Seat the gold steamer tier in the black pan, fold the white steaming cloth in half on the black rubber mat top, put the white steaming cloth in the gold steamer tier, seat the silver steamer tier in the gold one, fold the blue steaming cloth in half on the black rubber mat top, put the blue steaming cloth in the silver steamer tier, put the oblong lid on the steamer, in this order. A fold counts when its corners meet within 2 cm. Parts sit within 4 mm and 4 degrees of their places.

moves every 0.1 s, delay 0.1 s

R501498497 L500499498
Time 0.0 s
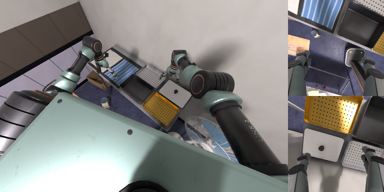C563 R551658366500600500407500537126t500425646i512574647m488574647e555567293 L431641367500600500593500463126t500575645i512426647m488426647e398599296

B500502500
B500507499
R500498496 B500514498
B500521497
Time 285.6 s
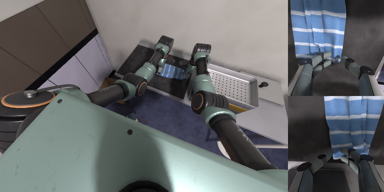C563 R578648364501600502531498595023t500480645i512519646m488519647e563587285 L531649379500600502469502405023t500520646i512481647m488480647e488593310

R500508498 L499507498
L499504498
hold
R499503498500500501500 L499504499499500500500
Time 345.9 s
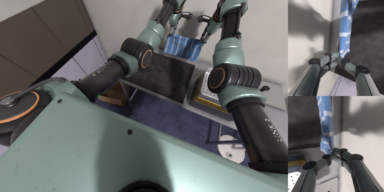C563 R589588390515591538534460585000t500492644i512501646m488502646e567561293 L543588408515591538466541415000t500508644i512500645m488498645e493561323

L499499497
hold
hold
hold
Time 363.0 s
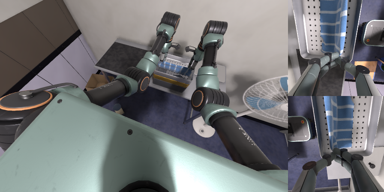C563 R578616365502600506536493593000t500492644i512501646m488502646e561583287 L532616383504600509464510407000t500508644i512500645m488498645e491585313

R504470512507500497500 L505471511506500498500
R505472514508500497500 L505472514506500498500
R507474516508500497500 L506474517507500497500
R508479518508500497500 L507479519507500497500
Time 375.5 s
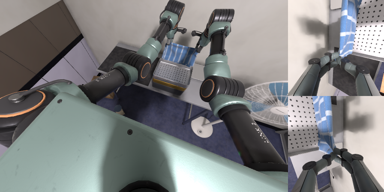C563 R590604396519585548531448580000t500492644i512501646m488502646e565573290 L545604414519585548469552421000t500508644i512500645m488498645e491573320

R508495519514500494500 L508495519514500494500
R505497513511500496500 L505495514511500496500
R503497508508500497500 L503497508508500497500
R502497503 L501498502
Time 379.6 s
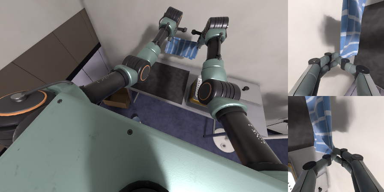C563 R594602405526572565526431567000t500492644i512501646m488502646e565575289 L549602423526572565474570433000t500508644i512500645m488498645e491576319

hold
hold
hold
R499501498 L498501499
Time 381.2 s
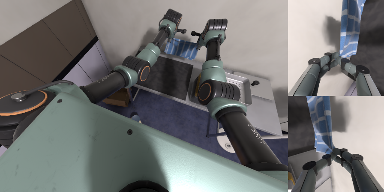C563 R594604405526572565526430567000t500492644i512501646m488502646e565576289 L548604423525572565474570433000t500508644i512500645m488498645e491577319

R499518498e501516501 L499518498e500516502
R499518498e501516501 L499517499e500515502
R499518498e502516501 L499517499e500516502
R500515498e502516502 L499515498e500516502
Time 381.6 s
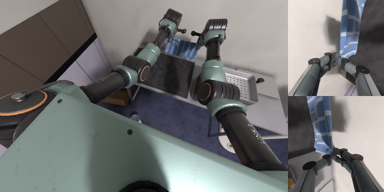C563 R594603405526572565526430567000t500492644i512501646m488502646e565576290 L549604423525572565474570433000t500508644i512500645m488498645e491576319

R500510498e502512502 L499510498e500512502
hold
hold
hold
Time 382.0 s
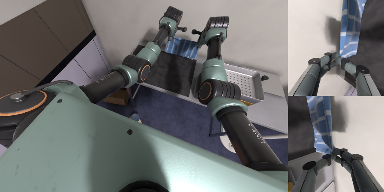C563 R594602405526572565526430567000t500492644i512501646m488502646e565575290 L548602423526572565474570433000t500508644i512500645m488498645e491576319

hold
hold
hold
hold
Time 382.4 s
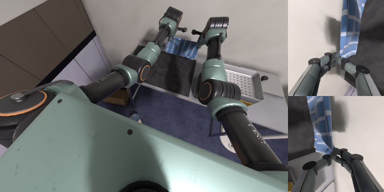C563 R594602405526572565526431567000t500492644i512501646m488502646e565575290 L549602423525572565474570433000t500508644i512500645m488498645e491576319

hold
hold
hold
hold
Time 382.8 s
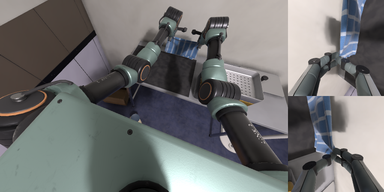C563 R594602405526572565526430567000t500492644i512501646m488502646e565575290 L548602423525572565474570433000t500508644i512500645m488498645e491576319

R500504500502500499500 L500504500501500499500
R501510501503500499500 L501510501503500499500
R501518502504500499500 L501518503505500499500
R501522502504500498500 L502523502504500498500
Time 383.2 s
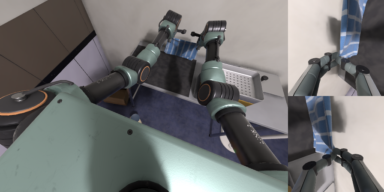C563 R595606406526569567525428564000t500492644i512501646m488502646e565578289 L549607424526569568474572436000t500508644i512500645m488498645e491578318

R498523494499500500500 L498523494499500500500
R495518486494500503500 L494518486494500502500
R491515478489500505500 L491515478489500504500
R489514473486501506500 L490513473485500506500
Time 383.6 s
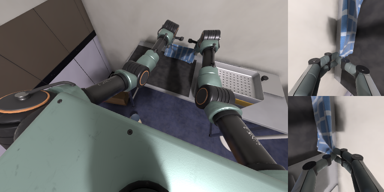C563 R593616401524575561528434570000t500492644i512501646m488502646e564582287 L547616419524575562473566430000t500508644i512500645m488498645e490582316

R489514471484500506500 L489515471484500507500
R489517471484500506500 L488516472484500507500
R489520472485500506500 L489520472485500506500
R488525472486500506500 L488524472486500505500
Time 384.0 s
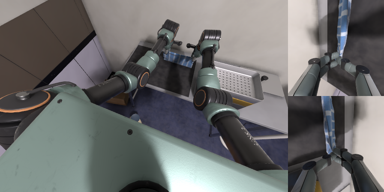C563 R588624389517589542533455583000t500492643i512501646m488502646e563584286 L543624407516589542467545417000t500508644i512500645m488498645e490583316

R489527472487500505500 L488528472487500505500
R489528471487500505500 L488528472487500505500
R489526473488500505500 L489527473488500505500
R490526474488500505500 L489526474488500505500
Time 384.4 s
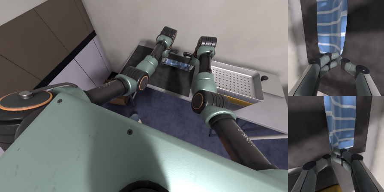C563 R583637377510597524536474590000t500492643i512501646m488502646e562588284 L538637395510597524464526410000t500508644i512500645m488498645e489588313

R491524477489500504500 L491523477489500505500
R493519481491500503500 L492519481491500504500
R495513486493500503500 L494513487494500502500
R496508491496500502500 L496509491496500501500
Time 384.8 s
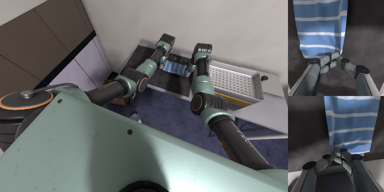C563 R580646369504599510537489592000t500493643i512501646m488502646e563588284 L534646387504599511463512408000t500508644i512500645m488498645e489589313

R498502495498500501500 L498503495498500501500
R499500497
hold
hold
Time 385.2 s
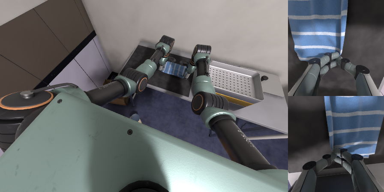C563 R579647368503600508537491593000t500493643i512501646m488502646e563588284 L534647386503600509463510407000t500508644i512500645m488498645e489588313

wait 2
R499501496499500500500 L499500497499500500500
R498503494498500501500 L498502494497500501500
R498504493497500501500 L497503493496500501500
R498503494497500501500 L497503494496500501500
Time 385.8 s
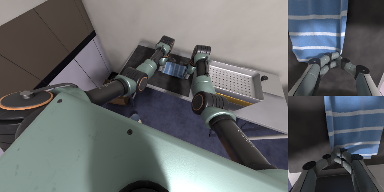C563 R579649366502600506537494593000t500493643i512501646m488502646e563588284 L534649384502600505463506407000t500508644i512500645m488498645e489587314

R499501496498500501500
L499499498
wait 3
R499499498t500517490i500486491m500487492 Lt500483490i500512493m500512493
Rt500503498i500502498m500502498 Lt500497498i500497499m500498499
Rt500490502i500515501m500514501 Lt500510501i500484501m500486501
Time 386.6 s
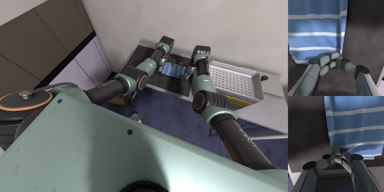C563 R579649366501600504537496593000t500493643i512501646m488502646e564587285 L533649384502600503463504407000t500508643i512499645m488497645e489586315

Rt500486503i500518501m500517501 Lt500513502i500481502m500483502
Rt500484503i500518501m500517501 Lt500515503i500481502m500484502
Rt500492501i500509500m500508501 Lt500507502i500491501m500492501
Rt500498500i500503500 Li500498500
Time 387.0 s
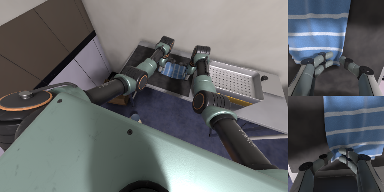C563 R579649366501600504537496593023t500479646i512519647m488519646e564587285 L533649384502600503463504407023t500520645i512481647m488481647e489586315

Ri500499500m500499500 Lt500499500
Rt500502500 Lm500501500
Rt500506498i500496499m500496499
R500495498t500507498i500495499m500495499 L499496498
R500491499t500505499i500496499m500496499 L499491499501500500500
R500485500501500499500t500497501i500502500m500502500 L500485500502501500500
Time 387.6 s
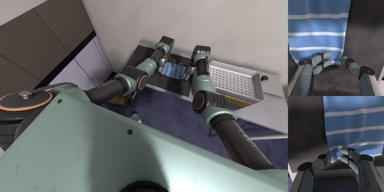C563 R579648366501600504537496593016t500484644i512517646m488517646e563587284 L533648384502600503463504407023t500521646i512480647m488481647e489587314

R501479503503500499500i500503501m500503501 L501480503503501499500
R503478508505500498500 L503478508505500498500
R505478513507500497500 L505478513507500497500
R505482512507500497500 L505482512507500498500
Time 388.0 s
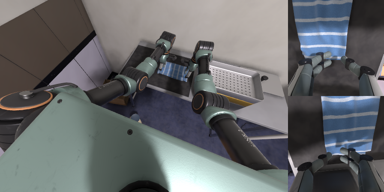C563 R580640369504599509537490592021t500481645i512519647m488519647e563586285 L535640387504599509463510408023t500521646i512480647m488481647e489587314

R504487509505500498500 L504487510506500498500
R502493505503500499500 L502493504
L500497501
hold
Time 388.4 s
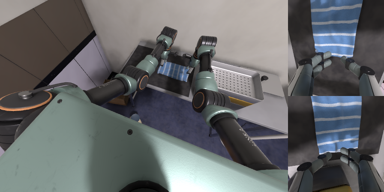C563 R582636373506599516536483592022t500480645i512519647m488519647e563585285 L536636391506599516463517409023t500521646i512480647m488481647e490586314

hold
R499506501502500499500 L501506500502500499500
R500514503504500498500 L503514501504499498500
R500520504505500498500 L503521501505499498500
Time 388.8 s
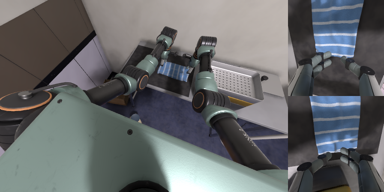C563 R582638374507598518536481591022t500480645i512519647m488519647e562587285 L537638392507598518463519409023t500521646i512480647m488481647e490587314

R499522505505500498500 L503523502505500498500
R499519503504500499500 L502520501504500498500
R500514500 L500513500
R500510498 L499509499
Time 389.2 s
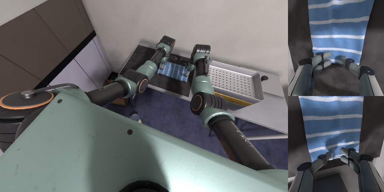C563 R582647376509597524536475590022t500480645i512519647m488519647e562589283 L538647393510597524465525410023t500521646i512480647m488481647e489590312

R500505498 L499506499
hold
hold
hold
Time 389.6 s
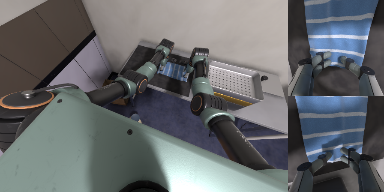C563 R582649376509597524536475590022t500480645i512519647m488519647e562589283 L538650393510597524465526410023t500520646i512480647m488481647e489590312

hold
R499499499
R499500499
R499500498 L499500498
R499500496499500500500 L500500498
R499501494498500500500t500499501 L501500498499501501500
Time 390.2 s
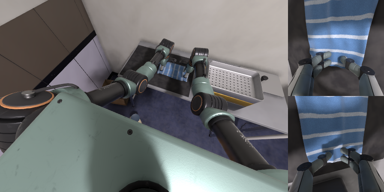C563 R582650376509597524536475590021t500481645i512519647m488519647e562589284 L538650393510597524465526410022t500520645i512480647m488481647e489590312

R499501493497500501500t500498501 L501500498
R499500493497500501500 L501500497
R500500493498500501500t500496501 L501500497499500500500t500501500
R500501493498500501500t500496501 L501499497
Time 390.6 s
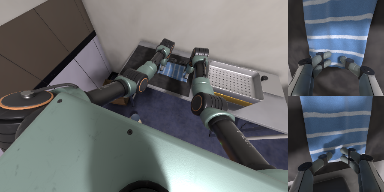C563 R582650374508598520536479591020t500482645i512519647m488519647e563589283 L539650393509597523464524410021t500519645i512480647m488481647e489588313

R500501493497500501500t500495501 L501499498t500502500
R499500493497500501500 L501499497
Rt500494502 Lt500502501
hold
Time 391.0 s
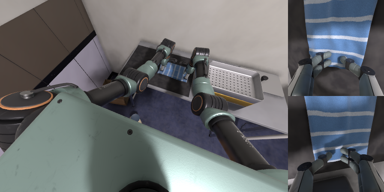C563 R581650372507598516536482591021t500481645i512519647m488519647e563589283 L539650392509597522464524410022t500520645i512480647m488481647e490588313

Rt500495502 Lt500502501
Rt500495502 L499500499
hold
hold
Rt500495501
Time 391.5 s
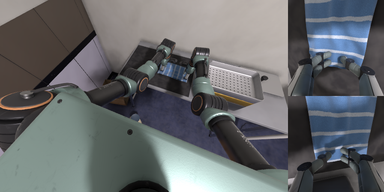C563 R581650372507598516536482591022t500480646i512519647m488519647e563589284 L539650392509597522464524410022t500520645i512480647m488481647e490588313

hold
R500501497
R499501495499500501500 L500500498499499500500
R499501494498500501500 Lt500502501
R499501493497500501500 L500499499
R500501494
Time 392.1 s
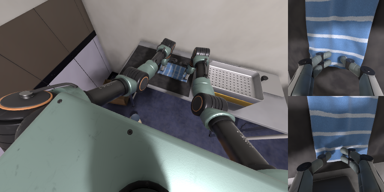C563 R581650370506599514536485592022t500480645i512519647m488519647e563589283 L540650392509597521464523409022t500520645i512480647m488481647e490587314

R500501496
hold
hold
R500497498 L500496498
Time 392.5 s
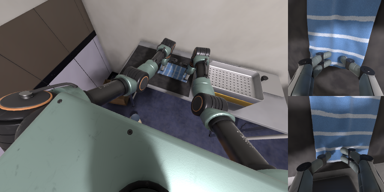C563 R581650370505599513537486592023t500479645i512519647m488519647e563589283 L540650392509597521464523409023t500521646i512480647m488481647e490587314

R500492497 L499491497
R499487495499500500500t500497501 L497486495499500501500
R498483492497500501500t500502500 L494483491496500502500t500499499
R495485486494500502500t500504499 L488485482492500503500
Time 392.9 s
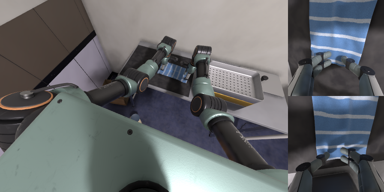C563 R581646368504599511537489592026t500476647i512519647m488519647e562590283 L538645390507598518464519409024t500522646i512480647m488481647e490588313

R493488481492500503500 L484489476489500505500
R494493482493500503500 L485493479490500505500
R496495487495500502500 L489494484492500503500
R498497493497500501500 L494498491
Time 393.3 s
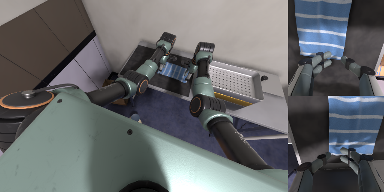C563 R578642361501600501537499593023t500479646i512519647m488519647e562591282 L533642381502600504463504407023t500521645i512480647m488481647e489590312

R498498497 L498499497
hold
hold
hold
hold
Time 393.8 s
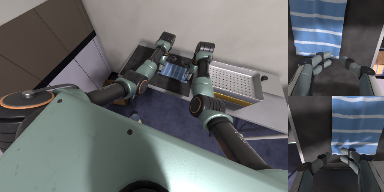C563 R578642360500600500537500593023t500479646i512519647m488519647e562591282 L532642381501600503463503407023t500521645i512480647m488481647e489590312

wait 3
R498505498500502500500 L500505498499502501500
R497511497501503500500 L500513497499504501500
R497517496501504500500 L500518497499504500500
R497519496501504500500 L500520497499504500500
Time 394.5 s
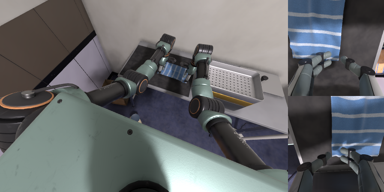C563 R577647360500600501541499591023t500479646i512519647m488519647e561593281 L533647380500600501459501409023t500521645i512480647m488481647e489590312

R498515497 L500515498
R500509498 L499509498
R500504498 L499504498
hold
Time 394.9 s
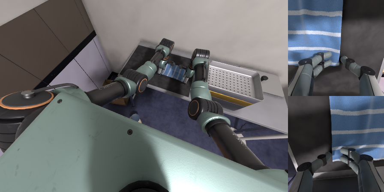C563 R577651360501600502542498591022t500479646i512519647m488518646e561594281 L533651381501600502457502410022t500521645i512481646m488482646e489589313

Ri500501500m500501501
Lm500499501
Rt500504500i500496500m500497501 L499503498t500496500i500503500m500502501
R500503499500500500500t500505500m500496501 L500503499500500500500i500504500m500503500
R500503500t500505500i500496500 L500503500501500500500t500496500m500504500
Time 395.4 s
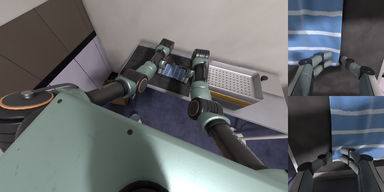C563 R577651360501600502542497591018t500482646i512517647m488516646e561594281 L533651381501600502457503410018t500518645i512483646m488484646e489589313

R500503499500500500500t500505500i500495500m500496500 L500503500501500500500t500496500i500504500m500503500
R500503499t500505500i500495500m500496500 L500503500501500499500t500496500i500504500m500503501
R500503500t500505500m500496500 L501503501t500495500m500503501
R501503501t500506500i500495500m500495500 L501503503i500504501m500504501
